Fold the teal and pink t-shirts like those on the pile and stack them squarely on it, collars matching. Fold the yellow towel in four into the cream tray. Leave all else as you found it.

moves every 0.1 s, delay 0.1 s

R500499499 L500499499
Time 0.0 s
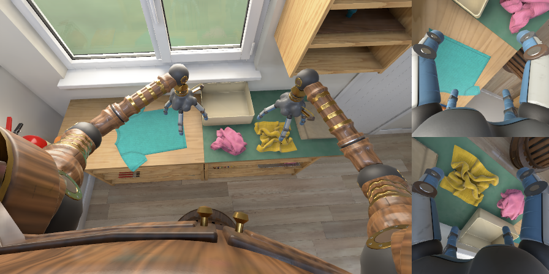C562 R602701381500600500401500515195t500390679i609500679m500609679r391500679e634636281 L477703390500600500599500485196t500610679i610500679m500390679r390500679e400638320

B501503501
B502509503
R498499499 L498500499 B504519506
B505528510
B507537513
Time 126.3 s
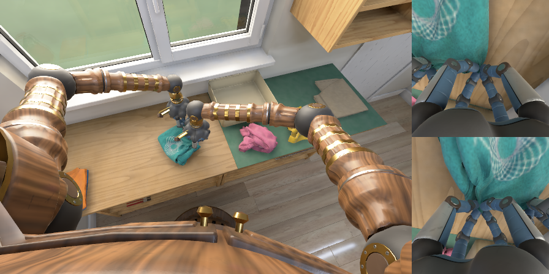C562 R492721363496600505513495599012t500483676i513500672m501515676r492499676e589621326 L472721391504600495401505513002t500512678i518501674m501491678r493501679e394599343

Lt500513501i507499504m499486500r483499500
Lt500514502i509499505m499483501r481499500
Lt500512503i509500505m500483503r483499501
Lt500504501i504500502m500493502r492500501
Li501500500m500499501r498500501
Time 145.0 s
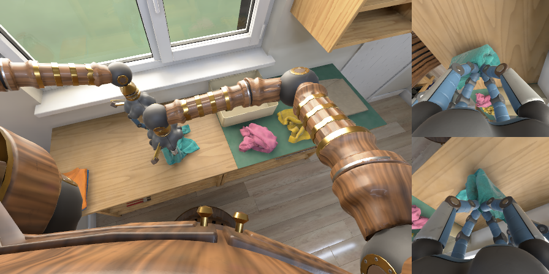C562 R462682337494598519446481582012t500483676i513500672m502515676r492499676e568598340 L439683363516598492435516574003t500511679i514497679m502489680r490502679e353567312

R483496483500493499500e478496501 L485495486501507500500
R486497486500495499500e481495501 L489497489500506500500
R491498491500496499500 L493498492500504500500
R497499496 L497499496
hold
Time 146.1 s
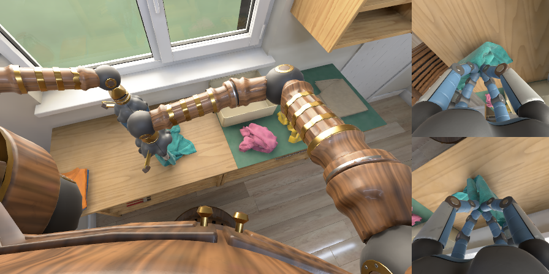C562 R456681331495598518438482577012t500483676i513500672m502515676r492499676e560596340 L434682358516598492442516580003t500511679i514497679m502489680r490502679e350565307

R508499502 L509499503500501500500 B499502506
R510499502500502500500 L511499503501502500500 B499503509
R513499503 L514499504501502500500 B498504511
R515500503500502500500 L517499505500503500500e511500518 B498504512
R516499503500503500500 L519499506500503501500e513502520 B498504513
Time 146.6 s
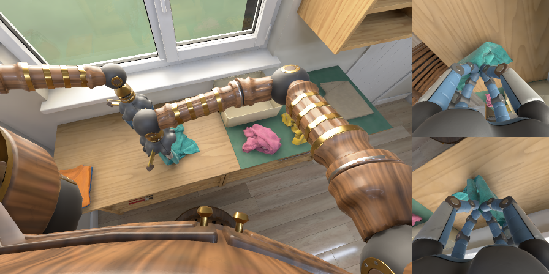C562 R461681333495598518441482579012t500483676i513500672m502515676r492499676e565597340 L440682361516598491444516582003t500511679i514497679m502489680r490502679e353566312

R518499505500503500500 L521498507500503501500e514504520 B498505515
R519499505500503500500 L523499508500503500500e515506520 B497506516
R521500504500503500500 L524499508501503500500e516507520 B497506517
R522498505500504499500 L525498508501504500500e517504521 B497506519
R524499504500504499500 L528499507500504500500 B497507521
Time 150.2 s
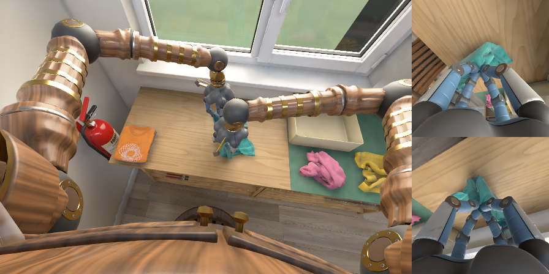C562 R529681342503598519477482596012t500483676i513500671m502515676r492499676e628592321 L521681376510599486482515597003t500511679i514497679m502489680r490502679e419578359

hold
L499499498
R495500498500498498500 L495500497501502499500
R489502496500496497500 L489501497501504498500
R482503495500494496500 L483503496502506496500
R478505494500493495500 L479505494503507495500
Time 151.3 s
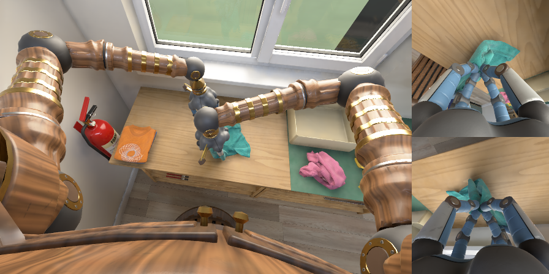C562 R512687338514597520454489588012t500483676i513501671m502515676r492499676e602593335 L504687372521597490506509599003t500511679i514497679m502489680r489502679e396581350

R478511493500491493500e462502511 L479510494503509495500
R479512493499491493500 L480511494503509494500
R480512493499491494500 L480512494503509494500
R480512493499491494500 L481512494503509495500
R481512493499492494500 L483512494504508495500
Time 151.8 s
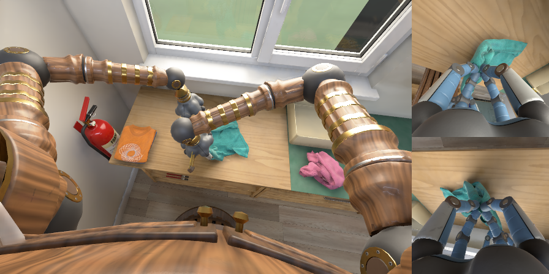C562 R501693336523595522440496580012t500483676i513501671m502515676r492499676e585595339 L494693370529595491522503598003t500511679i514497679m502489680r489502679e385585342

R482513494499493494500 L483514495504507495500
R482515494498493494500 L483515494504507495500
R483517494497494494500e467506499 L484516495505506495500
R483517494498494494500 L484518495505506496500
R484518494498494494500 L485519495505506496500
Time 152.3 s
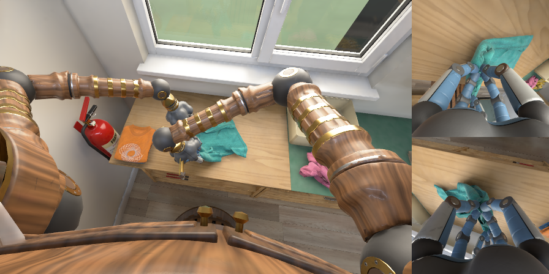C562 R490702333532592522430508571012t500483676i513501671m502515676r492499676e562599339 L484702367538592494536491593003t500511679i514496679m502489680r489503679e373592330

R485520494498493494500 L485519495505506495500e489511484
R485521494498493495500 L486520495504506495500
R485521494498494495500 L487521495504506496500
R487520495498494495500 L489520495504506496500
R489518495498495495500e474508491 L490519497504505496500
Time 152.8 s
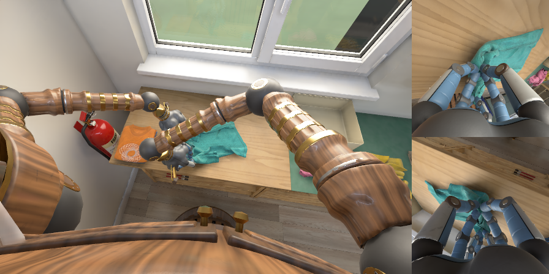C562 R482714331540589523424519562012t500484676i512500671m503515676r492499676e545606334 L477714365546589496545481587003t500511679i514496679m502489680r489503679e368599321

R492514496498496496500e479505493 L492515497503504497500
R495511497499497498500 L495511497503503498500
R498506498 L498505498
R500501498500499500500
hold
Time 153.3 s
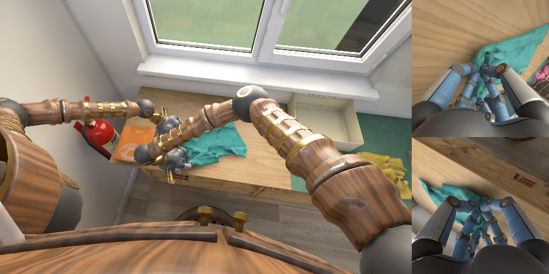C562 R479719330543587523422524558012t500484676i512500671m503515676r492499676e539607332 L474719364549587497548476584003t500511679i513496679m502489680r489503679e366603317

hold
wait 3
Rt500519488i484500489m497471480r530501477 Lt500474482i463504472m498538470r537497471
Rt500512492i491500494m497480487r518501486 Lt500484488i475504482m498526481r524497481
Rt500500499i504500503m497498498r497501498 Lt500502496i497504494m498502494r501497494
Rt500492503i513499508m497510503r483501503 Lt500512499i511504499m498487499r486497499
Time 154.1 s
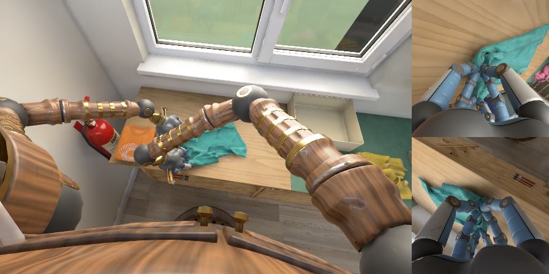C562 R479719330543587523422524557013t500483676i512501671m503515676r492499676e538607332 L474719364549587497548476584004t500512679i514497679m502489679r489503679e366603317

Rt500491503i514499508m497512503r482501503 Lt500515501i513504501m498484500r484497501
Rt500492503i511499505m499512504r484500503 Lt500513502i514503503m499484502r484497503
Rt500497500i504500501m500505501r494500501 Lt500505501i506500501m500493501r494499501
Rm500501500 Lt500500501i501500501m500499501r500500501
Rt500501500i499500500m500499500r501500500 Lt500496498i494500498m500505498r506501498
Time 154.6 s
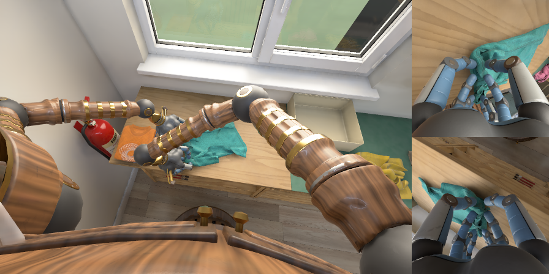C562 R479719330543587523422524557034t500474679i527500679m500527679r473500679e538607332 L474719364549587497548476584036t500528679i527500679m500472679r472499679e366603317

Rt500501500i498500499m500498499 Lt500491496i487500494m500513494r513501494
Rt500504498i493500497m500493497r507500497 Lt500487494i482500491m500518491r518500491
Rt500508496i488500494m500488494r512500494 Lt500492496i489500494m500511494r511500494
Ri490500496m500491496r510500496 Lt500498499i497500499m500503499r503500499
Rt500503499i495500498r504500498 Lt500502502i502500502m499498502r498499502
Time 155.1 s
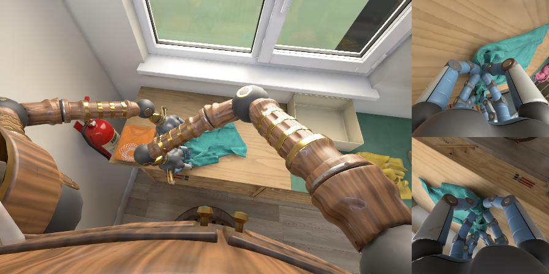C562 R479719330543587523422524557022t500478677i520500676m500520676r480500676e538607332 L474719364549587497548476584010t500516674i513500672m501486672r487501672e366603317

R500499499t500499501i500500501m500500501r499500501 L500498499t500503502i504500503m499495503r495499503
R499498499t500498502i503500502m500503502r497500502 L499498498t500503502i505500503m500495503r495500503
R498498498t500498501i504500502m500504502r496500502 L499498498t500503502m500495503r495500503
R498497498t500498501i504500502m500503502r497500502 L498497498i504500502r496500502
R498497498i503500502m500503502r497500502 L498497498t500502501m500497502
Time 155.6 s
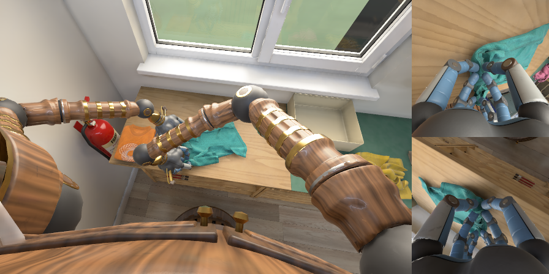C562 R478718330543587523422524557020t500479677i518500676m500519676r480500676e538607332 L473719364549587497548476584021t500521677i518500676m500480676r481500677e365602317

R497496498t500499501i503500501 L497496498r498500501
R497496498500501501500t500499501i502500501m500502501r498500501 L497495498t500504501i506500502m500495502r495500502
R496493497500502504500 L496493499498498503500t500504501
R496490495500502507500i501500501 L495490500497496506500
R496486494500503511500 L494487501496494508500
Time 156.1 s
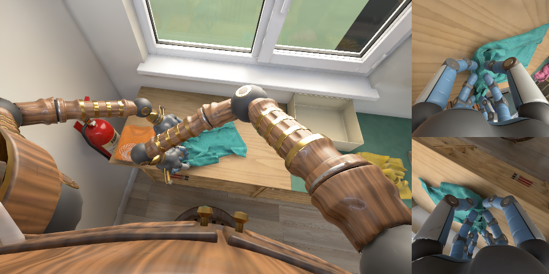C562 R476716329540589522422521559025t500477678i522500678m500522678r478500678e540606333 L471716364546589497547479586030t500525679i524500678m500475679r476500679e365598318

R496485493499505513500e525494508 L493484501494492510500e506478518
R498485495499506512500t500497501i504500501m500504501r497500501 L492484502494490510500e506478517
R501485498499507510500 L493485501494487509500
R505486499498508508500 L493487501495485507500
R507487499498508506500t500499500i501500500 L493487503496484506500
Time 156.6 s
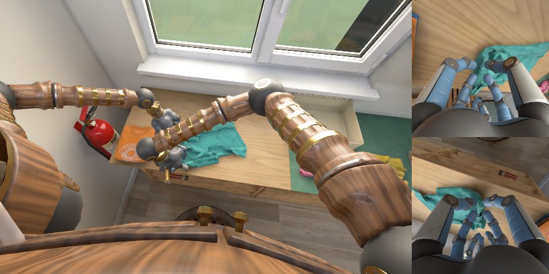C562 R474709327524595518425506566030t500475679i525500679m500525679r476500679e551605336 L466710365533594495534494594032t500526679i525500679m500475679r475500679e366590323

R511488499498508504500 L495487503497483505500
R514489499498508504500 L496488503497483505500
R517490499498508505500 L496489504496483505500
R519490499498508505500e530498501 L497489505497483505500
R521490500498508504500 L497489505497483505500
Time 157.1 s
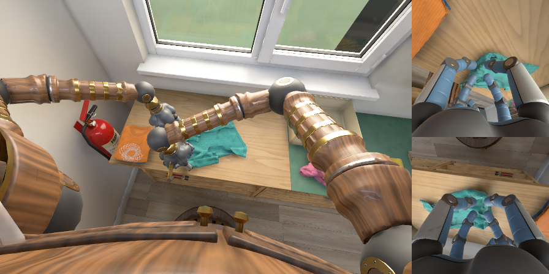C562 R481702326516598511437501578032t500474679i526500679m500526679r475500679e570604337 L462703368524597497498503600032t500526679i525500679m500475679r475500679e365585325

R522490500498508504500 L497490505497483505500
R524491499498508504500 L497491505497483505500e506495508
R525492499498508504500 L497491505496483505500
R526493500498508504500 L498492506496483505500
R527493500497508504500e538500491 L498492506497483505500
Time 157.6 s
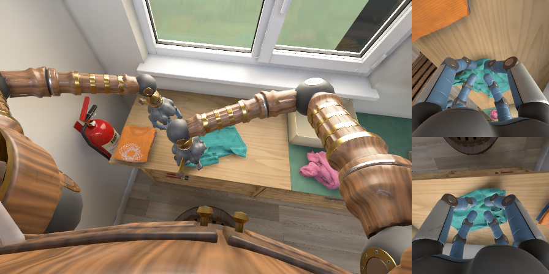C562 R491698326509599506448500586032t500474679i526500679m500526679r475500679e585605335 L460698371516599498468508595032t500526679i525500679m500475679r475500679e367583327

R528494499497508504500e538498490 L498493506497483505500
R527495499498508504500e538499488 L498494505497483505500
R527496500499508504500e536499487 L498495505497484505500
R527496500499507503500 L497495505498484504500
R528496500499504502500 L497496505499484503500
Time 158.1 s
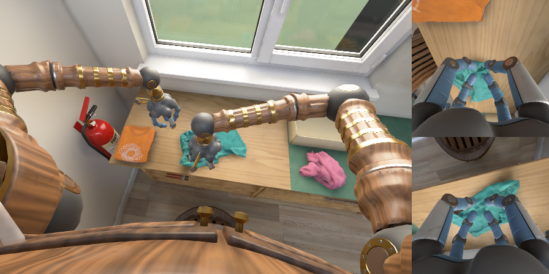C562 R507695327501600501463499593032t500474679i526500679m500526679r475500679e610604327 L457695375508600495436509576032t500526679i525500679m500475679r475500679e370582330

R529496501499503500500 L497496504500484502500
R531496501500503499500 L497496504500484502500
R533497501500503500500e529490487 L497496504500484501500e502501501
R535497502500503500500 L498496505500485501500
R536497503 L498496505500485502500
